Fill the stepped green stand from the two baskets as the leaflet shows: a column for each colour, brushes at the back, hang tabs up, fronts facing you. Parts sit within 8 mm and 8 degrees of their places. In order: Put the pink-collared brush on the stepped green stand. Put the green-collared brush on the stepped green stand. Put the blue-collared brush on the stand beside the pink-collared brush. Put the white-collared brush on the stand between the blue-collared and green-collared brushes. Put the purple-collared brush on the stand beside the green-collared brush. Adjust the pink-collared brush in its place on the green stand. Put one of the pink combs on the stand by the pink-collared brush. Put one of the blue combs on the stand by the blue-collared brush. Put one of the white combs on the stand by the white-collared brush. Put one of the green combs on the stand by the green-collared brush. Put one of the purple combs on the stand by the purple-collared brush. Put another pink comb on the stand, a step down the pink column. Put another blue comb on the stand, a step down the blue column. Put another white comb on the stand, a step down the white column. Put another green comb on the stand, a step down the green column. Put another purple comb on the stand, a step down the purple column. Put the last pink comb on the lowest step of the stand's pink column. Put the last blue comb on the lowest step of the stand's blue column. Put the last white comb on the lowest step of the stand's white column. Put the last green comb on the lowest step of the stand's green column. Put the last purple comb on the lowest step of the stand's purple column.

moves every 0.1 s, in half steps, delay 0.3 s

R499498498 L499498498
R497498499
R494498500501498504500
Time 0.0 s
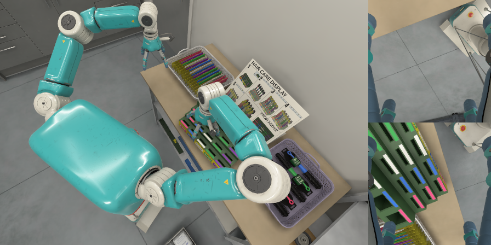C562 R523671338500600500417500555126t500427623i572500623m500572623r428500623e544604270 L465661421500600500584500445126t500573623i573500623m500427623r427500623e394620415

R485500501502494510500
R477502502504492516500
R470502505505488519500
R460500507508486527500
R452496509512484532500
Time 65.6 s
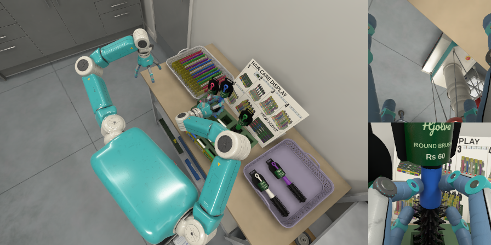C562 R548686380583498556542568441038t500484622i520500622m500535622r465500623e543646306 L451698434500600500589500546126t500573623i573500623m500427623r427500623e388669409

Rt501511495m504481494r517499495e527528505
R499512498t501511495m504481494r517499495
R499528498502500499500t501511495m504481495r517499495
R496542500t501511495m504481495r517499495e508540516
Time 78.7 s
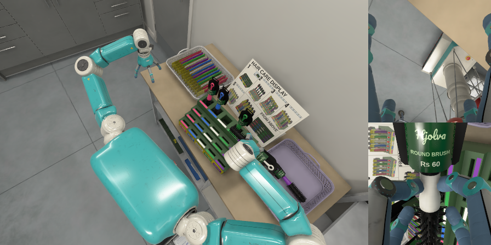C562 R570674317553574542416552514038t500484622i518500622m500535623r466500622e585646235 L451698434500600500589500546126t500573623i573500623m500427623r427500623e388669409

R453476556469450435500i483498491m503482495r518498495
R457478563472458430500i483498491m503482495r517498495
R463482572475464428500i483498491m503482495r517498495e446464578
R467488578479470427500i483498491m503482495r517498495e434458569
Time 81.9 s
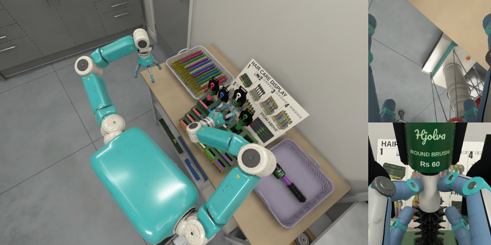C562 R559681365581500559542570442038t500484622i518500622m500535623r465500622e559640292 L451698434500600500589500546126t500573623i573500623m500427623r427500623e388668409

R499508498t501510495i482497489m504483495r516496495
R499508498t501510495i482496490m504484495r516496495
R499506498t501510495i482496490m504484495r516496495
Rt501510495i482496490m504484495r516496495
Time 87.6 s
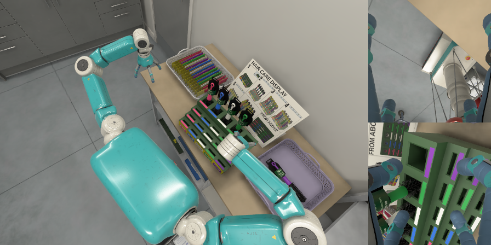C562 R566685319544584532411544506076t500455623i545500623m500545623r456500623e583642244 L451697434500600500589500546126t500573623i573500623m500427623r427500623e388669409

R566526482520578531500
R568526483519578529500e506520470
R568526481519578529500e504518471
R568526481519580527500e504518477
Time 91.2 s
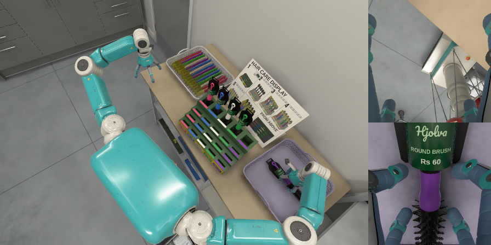C562 R642740293501600500597499478061t500463623i538500623m500538623r462500623e596674239 L451698434500600500589500546126t500573623i573500623m500427623r427500623e388669409

Rt500505500i495500500
Rt500505500i495500500
Rt500505500i496500500r501500500
Rt500505500i496500500
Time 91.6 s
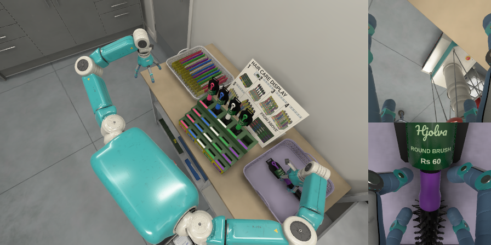C562 R642740293501600500597499478056t500469623i532500623m500538623r461500623e596674239 L451698434500600500589500546126t500573623i573500623m500427623r427500623e388669409

Rt500505500i496500500
Rt500505500i496500500
Rt500505500i496500500
Rt500505500i496500500
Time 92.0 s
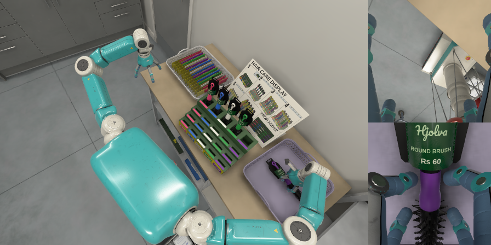C562 R642740293501600500597499478050t500475623i527500623m500539623r462500623e596674239 L451698434500600500589500546126t500573623i573500623m500427623r427500623e388669409

Rt500505500i496500500
Rt500501500i495500500
Rt500503499i497500499m500495499r505500499
Rt500508496i490500495m500487497r513500497
Rt500513493i483500491m500480494r520500494
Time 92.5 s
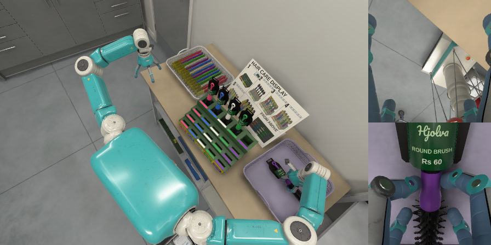C562 R642740293501600500597499478044t500481624i523500623m500539623r462500623e596674239 L451698434500600500589500546126t500573623i573500623m500427623r427500623e388669409

R498496501t500513493i482500491m500479494r521500494
R498480501
R498462501e497480503
R499456498
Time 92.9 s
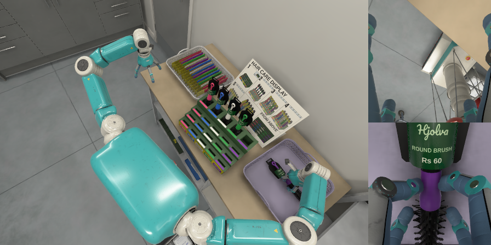C562 R642740293501600500597499478038t500484622i520500622m500536622r465500622e596674239 L451698434500600500589500546126t500573623i573500623m500427623r427500623e388669409

R499460498
R499474498
hold
hold
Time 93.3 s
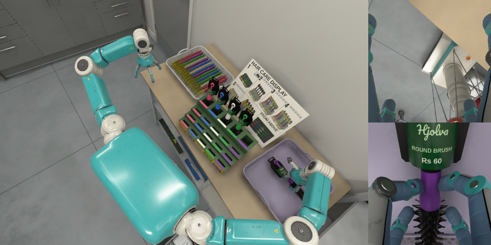C562 R642734293501600500597499478038t500484622i520500622m500536622r465500622e595671239 L451698434500600500589500546126t500573623i573500623m500427623r427500623e388669409

hold
R499494498 L499494498
R499484498e503504497 L497486499e501494502
R499472498e502500495 L497474499e501484502
R499462498e502490495 L499462496e501474502
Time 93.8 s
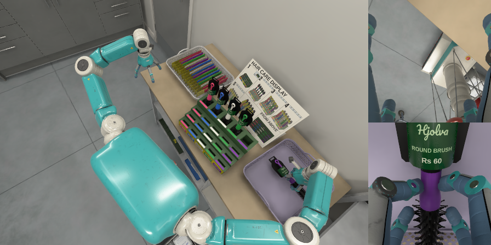C562 R642732293501600500597499478038t500484622i520500622m500536622r465500622e595670238 L451698434500600500589500546126t500573623i573500623m500427623r427500623e388669409

R497452499e501482497 L499452498e503468501
R498442501e499476498 L498444501e505466502
R500450500e500476500 L497450499e503466503
R499454498e500472500 L499454498e503464501
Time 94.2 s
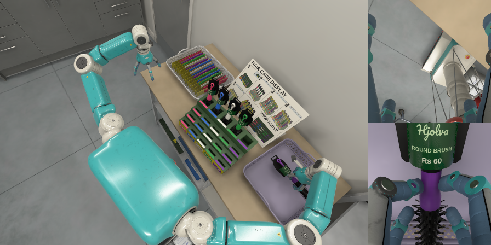C562 R642725293501600500597499478038t500484622i520500622m500536622r465500622e595669238 L451691434500600500589500546126t500573623i573500623m500427623r427500623e388666409

R499452498e500470500 L499452498e502462499
R499454498e498472501 L499456498e500464500
R498456501e498472501 L499458498e500464500
R498456501e498468501 L499456498e500462500
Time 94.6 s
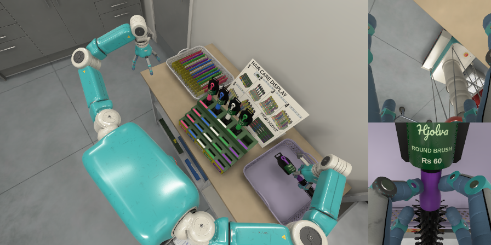C562 R642715293500600500597500478038t500484622i520500622m500536622r465500622e595663238 L451681434500600500589500546126t500573623i573500623m500427623r427500623e389658410

R500452500e498468501 L497452499e502460499
R499456498e500472500 L498456501e502464499
R499460498e500474500 L500462500e500468500
R500458500e500472500 L499460498e500464500
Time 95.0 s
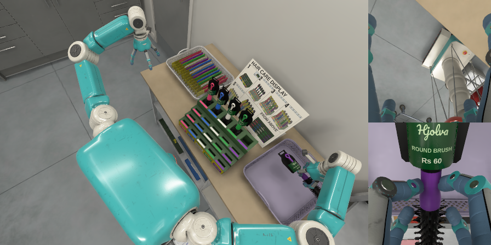C562 R642706293500600500597500478038t500484622i520500622m500536622r465500622e595657238 L451671434500600500589500546126t500573623i573500623m500427623r427500623e390649410

R497456499e500470500 L497456499e500462500
R497454499e500470500 L497454499e500462500
R499454498e499472503 L499454498e503462501
R500458500e499476503 L499458498e501464502
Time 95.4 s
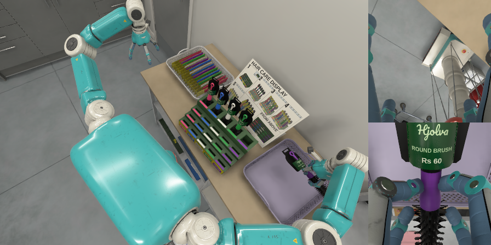C562 R642697293500600500597500478038t500484622i520500622m500536622r465500622e595650238 L451663434500600500589500546126t500573623i573500623m500427623r427500623e390641410

R499466498t500510495i484501493r519501494e501478502 L499466498e497464499
R499476498e500490500 L500478500e497474499
Re501504502 Le498492501
L497496499
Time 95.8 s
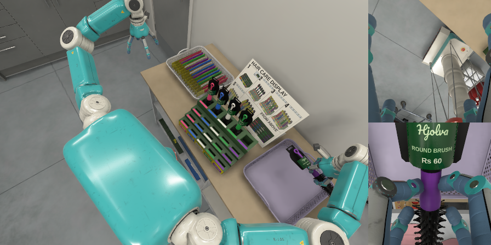C562 R642688293500600500597500478038t500484622i520500622m500536622r465500622e594644239 L451654434500600500589500546126t500573623i573500623m500427623r427500623e390633410

L497496499
hold
hold
R494492502502482495500 L499496498
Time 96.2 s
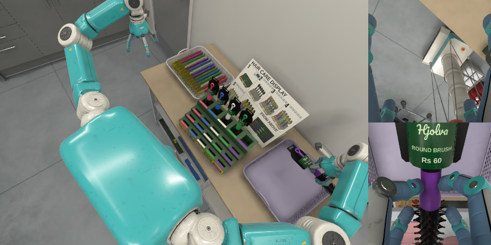C562 R642687293500600500597500478038t500484622i519500622m500535622r465500622e594644239 L451653434500600500589500546126t500573623i573500623m500427623r427500623e390630410

R491490505505462492500
R486488507506440487500
R480486510506422483500
R479482512505408479500
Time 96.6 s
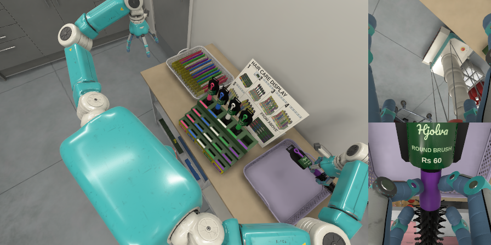C562 R641686294502600501599498487038t500484622i519500622m500535622r465500622e594644239 L451652434500600500589500546126t500573623i573500623m500427623r427500623e390630410

R478484515502404476500
R478484515500402472500
R478484515497402469500
R478482515492404467500e495490470
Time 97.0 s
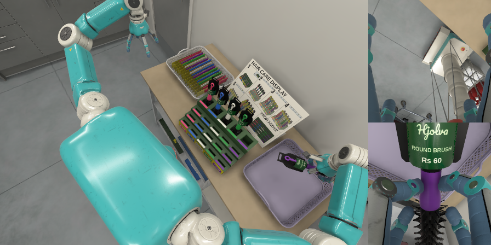C562 R638684297513599509588484545038t500484622i519500622m500535622r465500622e594643232 L451652434500600500589500546126t500573623i573500623m500427623r427500623e390630410

R478484515489406466500e494488472
R478484515488406462500e494488472
R477486513485408459500e494492472
R478482515481410456500e494490479
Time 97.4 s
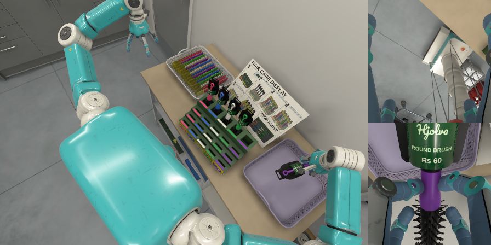C562 R634681301526595519531473591038t500484622i519500622m500535622r465500622e593642225 L451652434500600500589500546126t500573623i573500623m500427623r427500623e390630410

R478484515477410455500e494490479
R478486515474414452500e495488487
R478484515473416450500
R476486515470418447500
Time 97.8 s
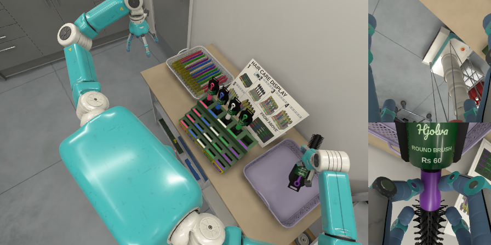C562 R630678304538588529459487590038t500484622i519500622m500535622r465500622e592640219 L451652434500600500589500546126t500573623i573500623m500427623r427500623e390629410

R472484517470422443500
R462488518469428441500
R452492520471434438500
R441494526472442436500
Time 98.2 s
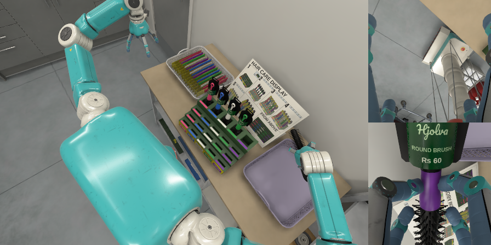C562 R625675308549578538417529548038t500484622i519500622m500535622r465500622e591638216 L451652434500600500589500546126t500573623i573500623m500427623r427500623e390630410

R433498527473450433500
R426498530475456433500t500509496i484501492r519501494
R420500532477462434500i484501492r519501494
R418502533479468433500i484501492m499480494r519501494
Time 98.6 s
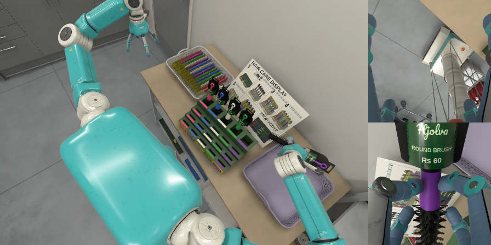C562 R615674314562562548430572498038t500484622i519500622m500535622r465500622e590637216 L451652434500600500589500546126t500573623i573500623m500427623r427500623e390630410

R416502533479474431500i485501492m499480494r519501494
R416502533476478430500i485501492m499480494r519501494
R418502533476484430500i485501493m499480494r519501494
R426506532475488433500i485501493m499480494r519501494
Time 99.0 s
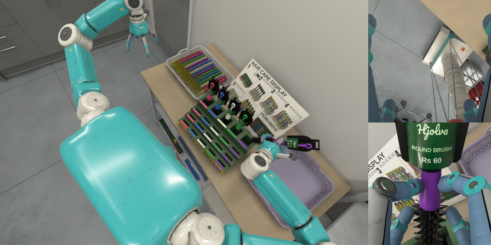C562 R598674321573537557478592468038t500484622i519500622m500535622r465500622e593644225 L451652434500600500589500546126t500573623i573500623m500427623r427500623e390630410

R439512531477492438500i485501493m499480494r519501494
R460516525482496453500i485501493m499480494r519501494
R478516517486500469500i485501493m499480494r519501494
R490508508494500483500i485501493m499480494r519501494
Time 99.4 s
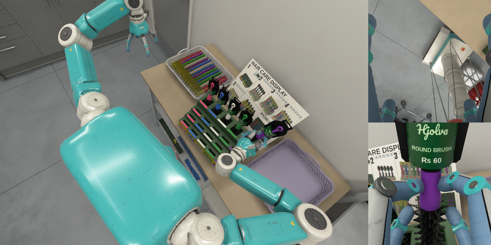C562 R581676329578510562528582451038t500484622i519500622m500535622r465500622e594653247 L451652434500600500589500546126t500573623i573500623m500427623r427500623e390630411

Ri485501493m499480494r519501494
Ri485501493m499480494r519501494
Ri485501492m499480494r519501494
R500498500i485501492m499480494r519501494
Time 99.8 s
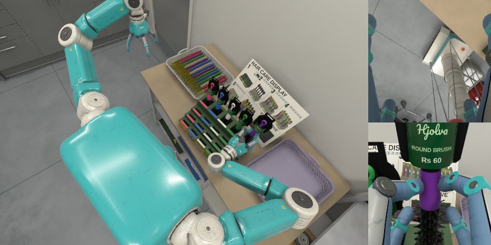C562 R577678332578499562545571445038t500484622i519500622m500535622r465500622e591657258 L451652434500600500589500546126t500573623i573500623m500427623r427500623e390630410

R503500501498500501500i485501492m499480494r519501494
R506502504498502501500i485501492m499480494r519501494
R508502505i485501493m499480494r519501494
R507502506500502500500i485501493m499480494r519501494
R508502505499502498500i485501492m499480494r519501494
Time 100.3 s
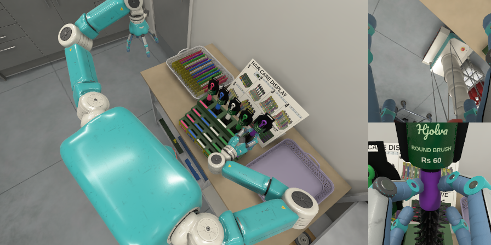C562 R577679332578500562544571445038t500484622i519500622m500535622r465500622e591657258 L451652434500600500589500546126t500573623i573500623m500427623r427500623e390630410

R507502506i485501492m499480494r519501494
R507502506i485501492m499480494r519501494
R507500506500502500500i485501492m499480494r519501494
R508500504i485501492m499480494r519501494
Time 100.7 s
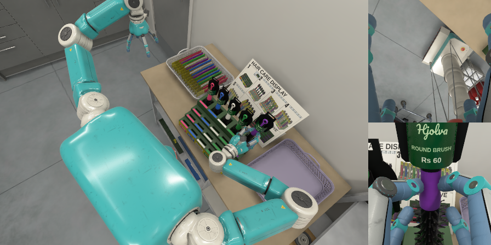C562 R579680334579500561544570444038t500484622i519500622m500535622r465500622e591657259 L451652434500600500589500546126t500573623i573500623m500427623r427500623e390630410

R506502504499502498500i485501492m499480494r519501494
R507502506i485501492m499480494r519501494
R507502506i485501492m499480494r519501494
R503504503i485501493m499480494r519501494
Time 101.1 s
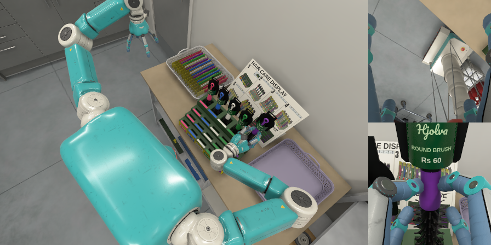C562 R581681335580500560543570443038t500484622i519500622m500535622r465500622e591657259 L451652434500600500589500546126t500573623i573500623m500427623r427500623e390630410

R502506499500502500500i485501493m499480494r519501494
R499508498i485501492m499480494r519501494
R497508499i485501492m499480494r519501494
R497508499i485501492m499480494r519501494
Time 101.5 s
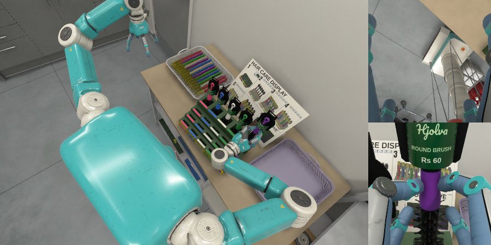C562 R583682337580499560544569443038t500484622i519500622m500535622r465500622e591658259 L451652434500600500589500546126t500573623i573500623m500427623r427500623e390630410

R499506498i485501492m499480494r519501494
R499506498i485501492m499480494r519501494e499500503
R499506498i485501492m499480494r519501494e499500503
R497504499i485501492m499480494r519501494
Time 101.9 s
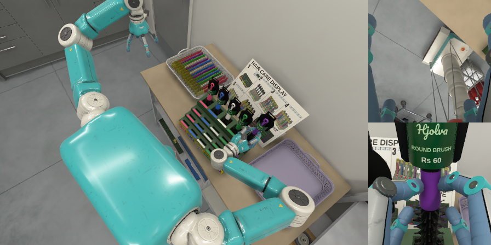C562 R583684337581499559543569442038t500484622i519500622m500535622r465500622e590659260 L451652434500600500589500546126t500573623i573500623m500427623r427500623e390630410

Ri485501492m499480494r519501494
Ri485501492m498480494r519501494
R499496498i485501492m498480494r519501494
R499500498i485501492m498480494r519501494 L500498500502500499500
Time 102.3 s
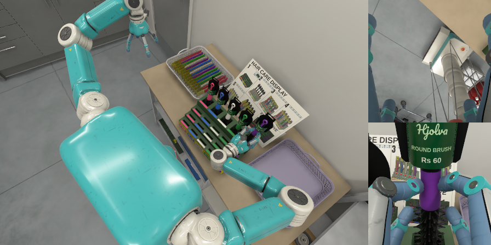C562 R583686336581499559543569442038t500484622i519500622m500535622r465500622e590660260 L451652434500600500589500546126t500573623i573500623m500427623r427500623e390630410

R499516498i485501492m498480494r519501494 L510504505509500496500
R499538498i485501492m498480494r519501494 L524514512519502493500e494492496
R498550501t500509496i485501492m498480494r519501494 L537524520530502489500
R498550501499498498500i485501492m498480494r519501494 L549530529541502485500
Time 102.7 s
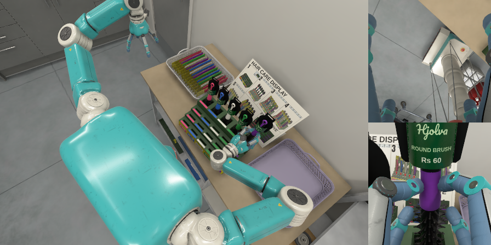C562 R583687336581499559543569442038t500484622i519500622m500535622r465500622e590660260 L451652434501600501589499546126t500573623i573500623m500427623r427500623e390630410

R497540499i485501492m498480494r519501494 L558540534549502482500
R497528499t500507497i488501495m499485496r515501496 L565544538553502482500
R499514498t500502499i496500498m500495499r505500499 L568546539555502482500
Rt500499500i501500500m500501500r499500500 L568544539555504482500
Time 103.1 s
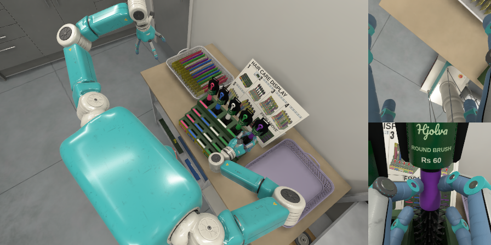C562 R583697336580499560544569442038t500484622i519500622m500535622r465500622e588666261 L461659441510596526588480542126t500573623i573500623m500427623r427500623e389630410

Rt500498500i502500500m500502500r498500500 L560542535551504483500
Rt500497500i503500500m500503500r497500500 L554536529543502484500
R500504500498502501500t500496500i504500500m500503500r495500500 L540526521532502488500
R500504500494502502500t500481500i517500500m500512500r486500499 L527516515522500492500
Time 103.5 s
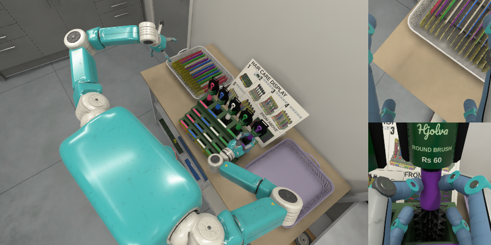C562 R582700336580499560544569443041t500483623i521500622m500537623r464500623e588668261 L476668450522576561585454527126t500573623i573500623m500427623r427500623e392637412

R500502500495500504500t500476501i522500501m500521500r476500499 L512508508513500495500
R502502499495500504500m500523499r473500498 L503500503
R499504498493500505500t500488500m500521498r476500497
R499506496493500505500t500495500m500517497r481500496
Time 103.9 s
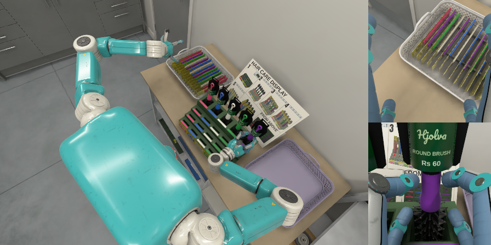C562 R582700337580501560542569441058t500471623i530500623m500543623r460500623e588668261 L484673454528559575581443515126t500573623i573500623m500427623r427500623e396645414

R499508496493500505500t500498500m500515497r483500496 L500498500
R497508497494500507500m500505498r494500498
R497508497m500488501r507500500
Rm500486501r509500500
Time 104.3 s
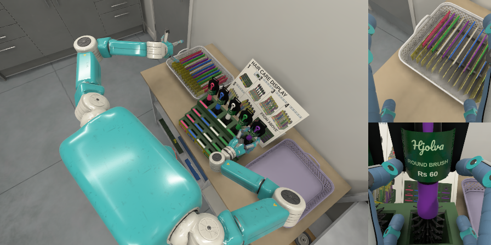C562 R583699337580505559540569440091t500455623i544500623m500560623r445500624e588666260 L484673455529559576580442514126t500573623i573500623m500427623r427500623e396645414

Rm500485501r504500500
Rm500487501r503500500
Rt500506499i492500499m500492501r506500499
Rt500512498i484500497m500485500r515500497
